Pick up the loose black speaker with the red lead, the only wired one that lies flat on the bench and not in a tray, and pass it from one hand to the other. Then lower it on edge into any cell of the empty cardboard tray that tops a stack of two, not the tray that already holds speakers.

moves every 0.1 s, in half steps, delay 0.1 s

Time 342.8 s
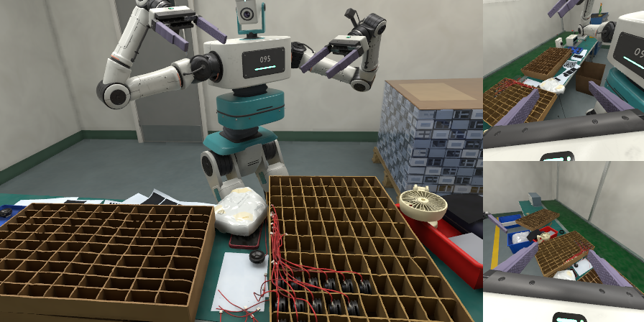C523 R477512477566545440431504428128e396546502 L558542514419548466460499592128e627564588

hold
R501506496 L498502498
R504514489500496502493 L495506497500496500493
R507530476501492506500 L490512492502492498500
R511548463504490507486 L487518488504488497486
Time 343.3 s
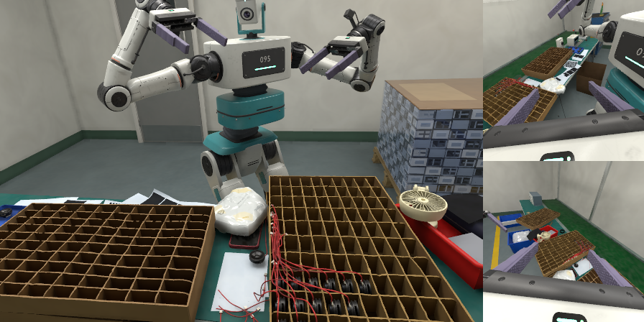C523 R477515474567546442433503426121e397550502 L557543513421549463458499591128e627564588

R514564450504488511500 L482524483504486497500
R516574441505484513492 L479528480503482495492
R516580438505482513500 L477530480505482495500
R515582436505482513493 L477530480505482495493
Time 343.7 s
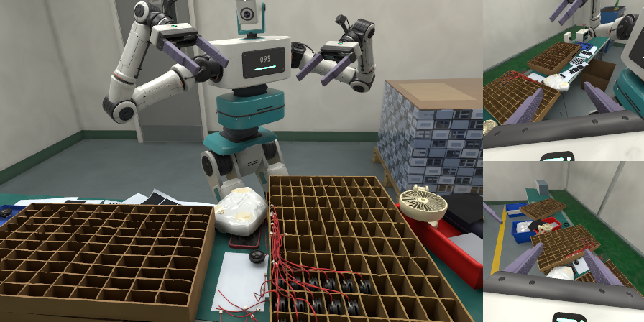C523 R481531462569554452442501418106e399560502 L553549510427553456447498585106e627565588

R517582435505484513500 L477530480505480495500
R518582437503484514493 L477530480503480495493
R516582438503484514500 L477530480503480495500
R515580436505484515493e491476498 L477532480505482495492
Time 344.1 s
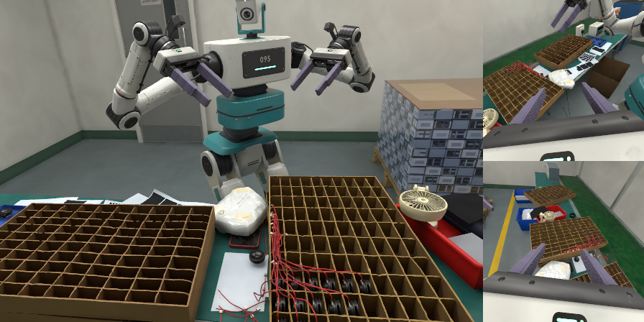C523 R484549448568563463453498412092e400563504 L548556505437557447435497576093e626565587

R515580436505482515500e487456495 L476530481505482495500
R515580436503482514492 L478530482503480495493
R513570444502486512500 L481526486503482495500
R511552457502488510500e488408492 L485522489504488497500
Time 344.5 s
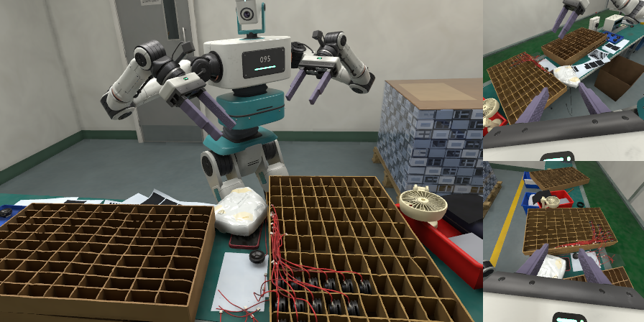C523 R488566435565571475466498406077e397551501 L543562501447561441425498566078e624565582

R509542463502490508500e491366498 L488518490504490497500e498502490
R504538462501492506493e509348494 L490516490502490498493e490502484
R508544460502492508500e538372478 L487516488502488498500
R508550451502492508500e558408463 L485522487504488497500
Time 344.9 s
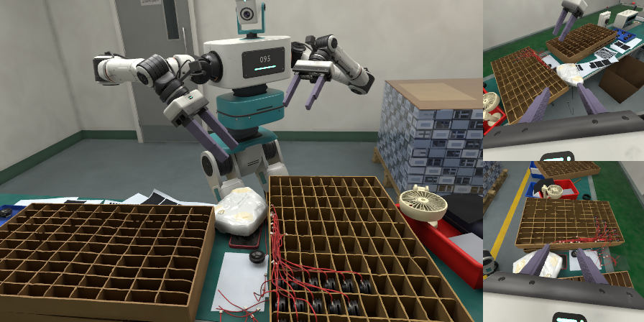C523 R489576427562576481473498404070e400522499 L540566499453563438419498559071e622566578

R512556450502488510493e573436450 L485522487503486495493
R513564444502486512500e589460438 L483526485505484495500
R516570439502484512495e598490431 L480528484505482495494
R516570439502484512500 L480528484503484495500
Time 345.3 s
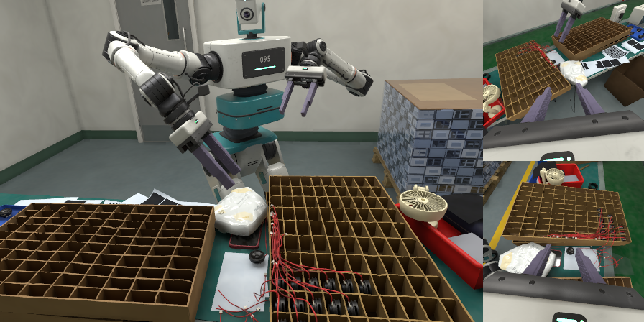C523 R491590416557581490484499401058e419513486 L536572496463566435413499549058e617566572

R514560450502488510500 L483524485504486497500
R513542465501492506500 L488516490504488497500
R510524478501494504500 L493510495
R504510489 L498504498500498500500
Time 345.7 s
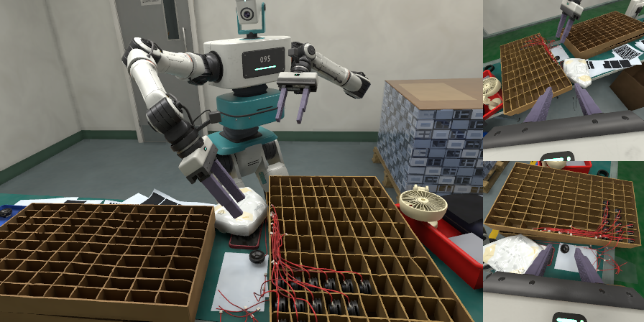C523 R493601407553585496492501400058e433519477 L533576493469568434409500542058e613566567

R504502497498500500497
hold
hold
hold
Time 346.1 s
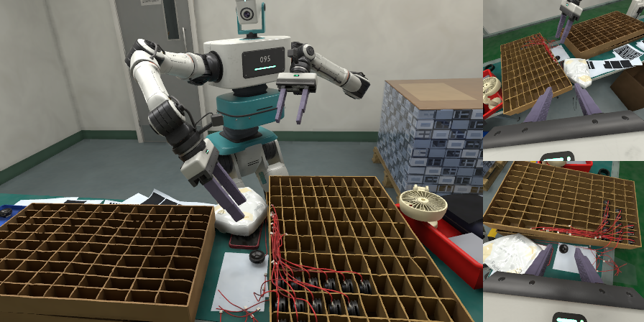C523 R494601407553585495492500400058e433519477 L533576493469568433409500542058e613567567

hold
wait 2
R500504500 L500504500
R500516500e502516500 L500516500e500516498
R500532500e502534500 L500532500e500532498
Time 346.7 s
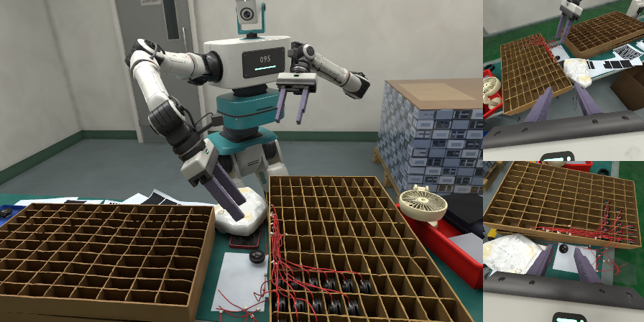C523 R494602407553585495492500400055e433521477 L533576493469568433409500542058e613568567

R500544500e500546500 L500544500e500544498
R500552500e500550498 L500552500e498550502
R500556500e502552498 L500556500e499552504
R500550498e502548498 L500552500e498548502
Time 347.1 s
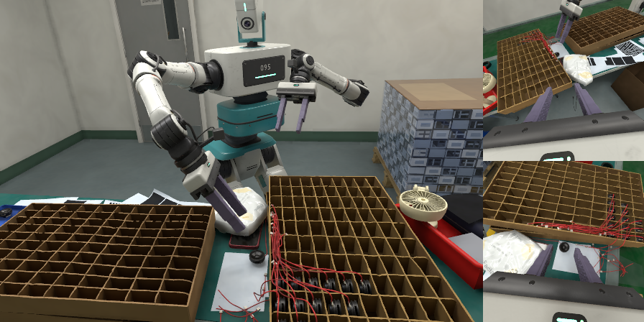C523 R494612407553585495492500400055e433531477 L533587493469568434409500542058e613579567

R500544500e500544500 L500544500e500544500
R500542500e500544500 L500540500e500542498
R500534500e500540500 L500534500e499538494
R500520500e498526502 L500520500e499524494
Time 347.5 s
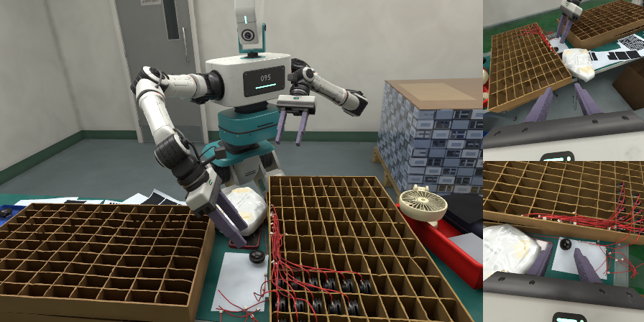C523 R494622407553585495492500400055e433541477 L533597493469568434409500542058e613588567

hold
hold
R500500500
hold
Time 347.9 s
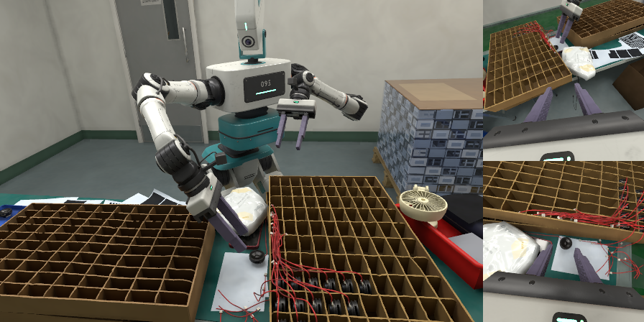C523 R494623407553585495492500400055e433542477 L533598493469568433409500542058e613589567

hold
R502504500500502500500
R506508499500504500500
R514516497502506500500
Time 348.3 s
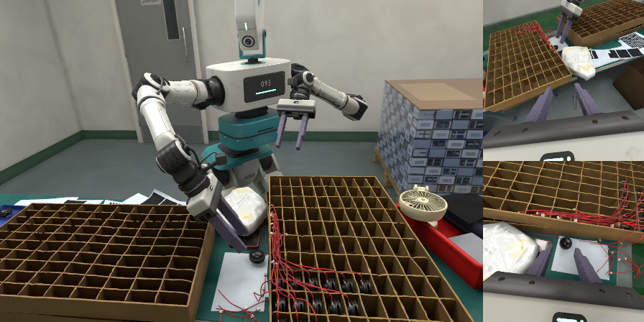C523 R494624407553585494490500400055e433542477 L533598493469568434409500542058e613589567

R519522494502510500500
R521526492500512500500
R523526493500512500500
R522524496500508500500
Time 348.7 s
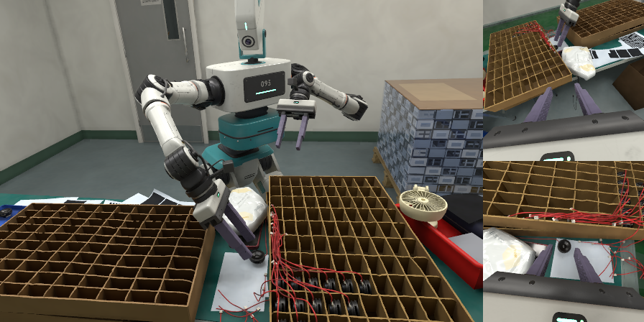C523 R499629406552585491482501402055e436543475 L533598493469568434409500542058e613589567

R518520496500506500500e521498494
R512518498e525492495
R509514496e528492496
R505510497e520496498
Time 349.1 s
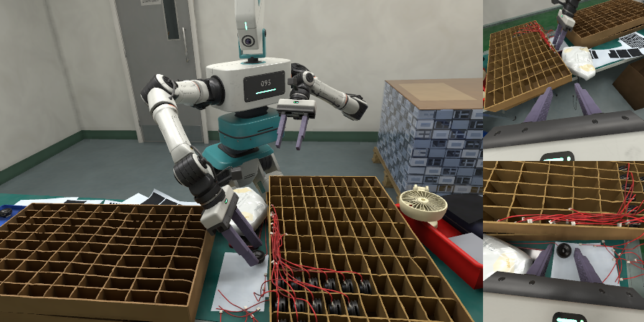C523 R502633405552585490480501402055e442543474 L533598493469568434409500542058e613589567

R504504497e509496502
R502500500e504496501
hold
hold
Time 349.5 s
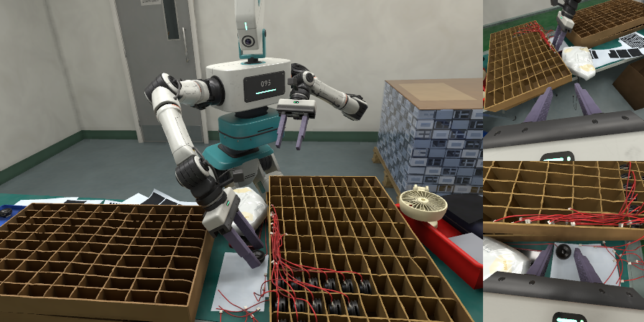C523 R502634405552585490480501402055e443542474 L533598493469568434409500542058e613589567

R500502500500500500475
hold
hold
hold
hold
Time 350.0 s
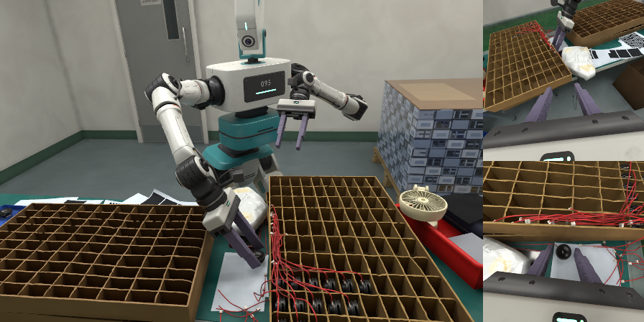C523 R503634405552585490480501402040e443542474 L533598493469568434409500542058e613589567

hold
hold
hold
R498496498
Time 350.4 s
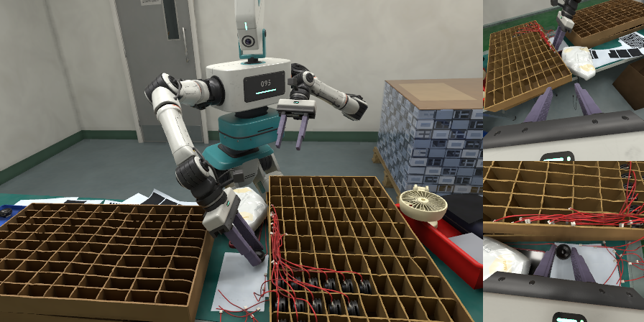C523 R503634405552585490480501402039e443542474 L533598493469568434409500542058e613589567

R496490499
R492482500498500500500
R490474500
R489464496
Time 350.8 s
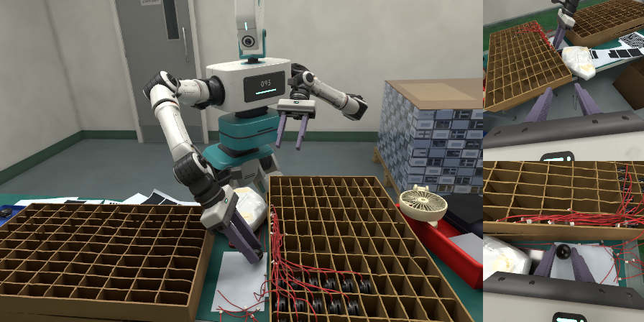C523 R501630404552585489480500402039e441540475 L533598493469568434409500542058e613589567

R490456492
R491450488
R493444485
R494442483
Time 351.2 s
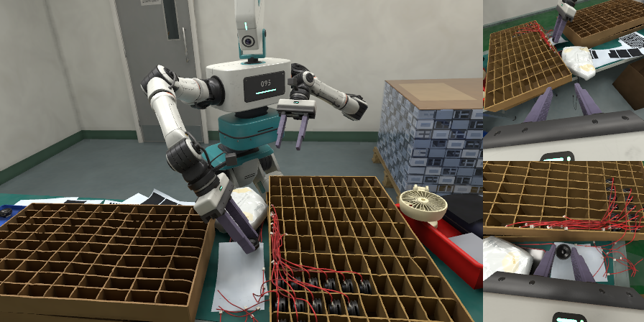C523 R499620402552585489480500402039e441536476 L533598493469568434409500542058e613589567

R496442480
R497446478
R497450476502500500500
R497456478
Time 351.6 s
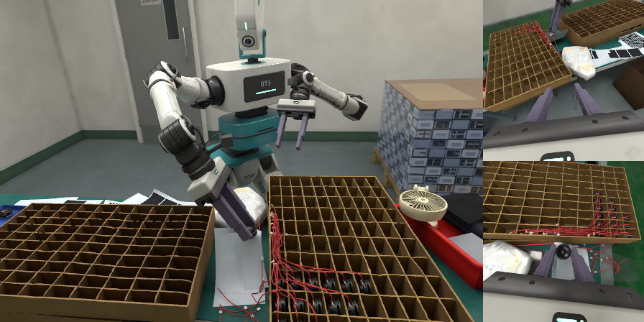C523 R498608397552585490480500402039e445535476 L533598493469568434409500542058e613589567

R498462480
R499468486
R498474490
R498478492500500498500
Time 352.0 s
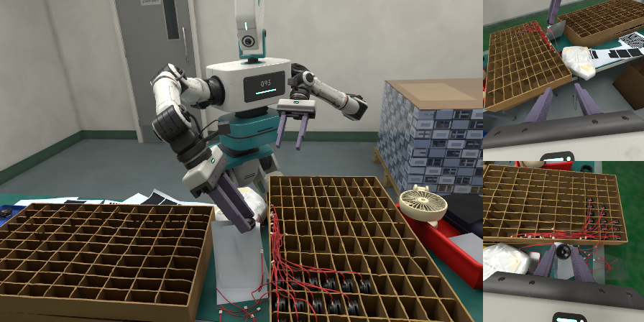C523 R497600394552585490480501402039e449536475 L533598493469568434409500542058e613589567

R499480494
R499484494
R501484496
R502490498
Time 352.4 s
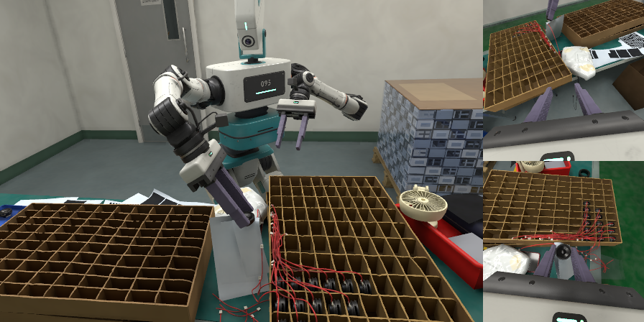C523 R497597393553584490480501402039e450537474 L533598493469568434409500542058e613589567

R500492498
hold
hold
hold
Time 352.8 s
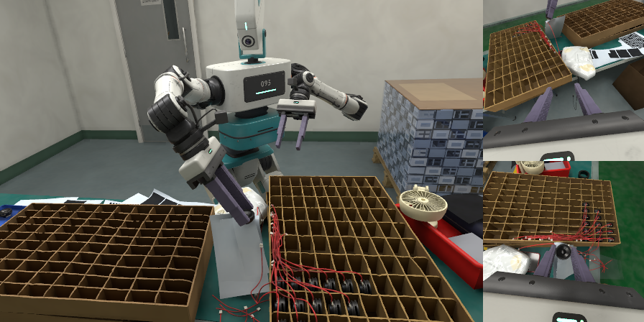C523 R497596393553584490480501402039e451538474 L533598493469568434409500542058e613589567

hold
hold
hold
hold
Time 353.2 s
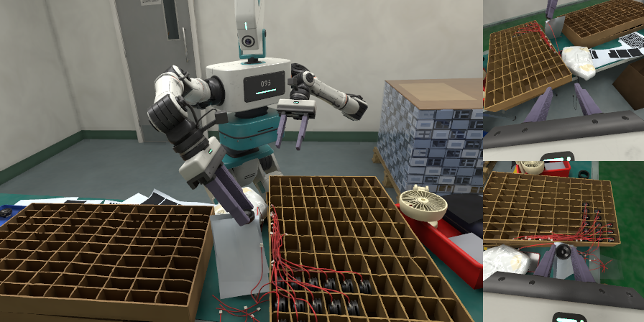C523 R497596393553584490480501402039e451538474 L533598493469568434409500542058e613589567

hold
hold
hold
R500496500
R500492500
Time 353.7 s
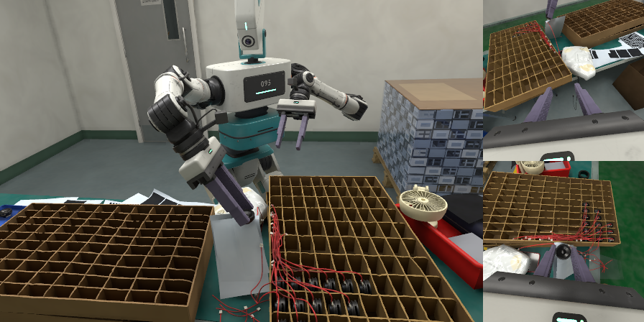C523 R497595393553584490480501402039e451537474 L533598493469568434409500542058e613589567

R500484502
R500478502
R501472504
R503470505
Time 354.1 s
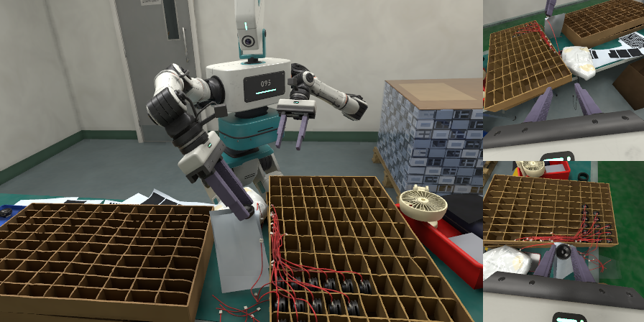C523 R497591393553584490480501402039e451536475 L533598493469568434409500542058e613589567

R504464509
R505460515
R509456523
R510452527
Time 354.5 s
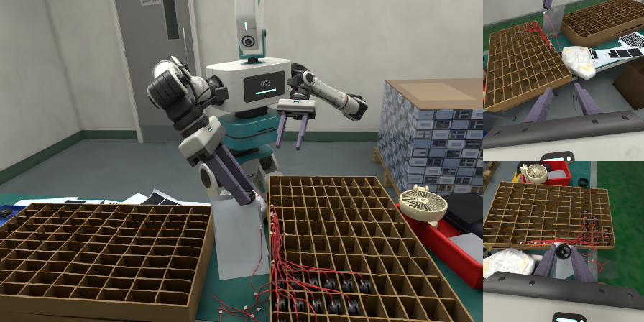C523 R499582396553584490480501402039e449529477 L533598493469568434409500542058e613589567

R510454529
R510460527
R508472519
R504482509
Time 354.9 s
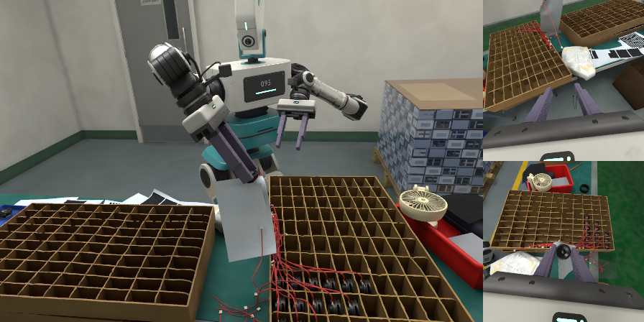C523 R501574402553584489480501402039e447522481 L533598493469568434409500542058e613589567

R503492504
hold
hold
hold
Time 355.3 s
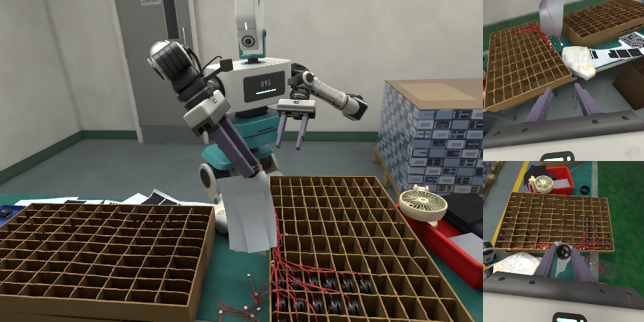C523 R501573402553584490480501402039e447522482 L533598493469568434409500542058e613589567

hold
R500500500500502500500
hold
hold
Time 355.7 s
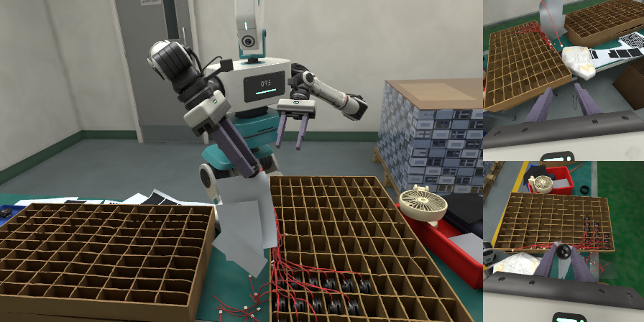C523 R501573402553584489479501402039e447521482 L533598493469568434409500542058e613589567

hold
hold
hold
hold
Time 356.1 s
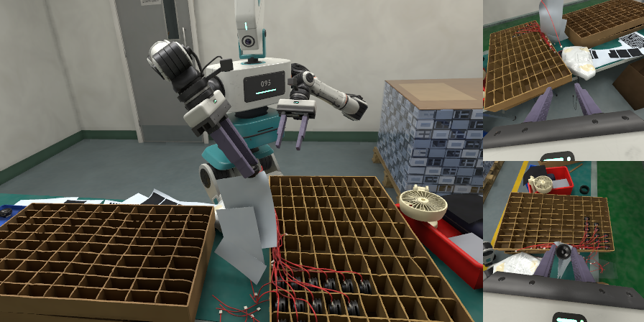C523 R501573402553584489479501402039e447521482 L533598493469568434409500542058e613589567

hold
hold
hold
hold
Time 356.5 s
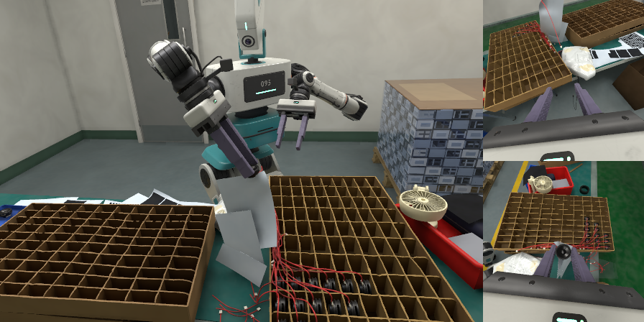C523 R501573402553584489479501402039e447521482 L533598493469568434409500542058e613589567

hold
hold
hold
hold
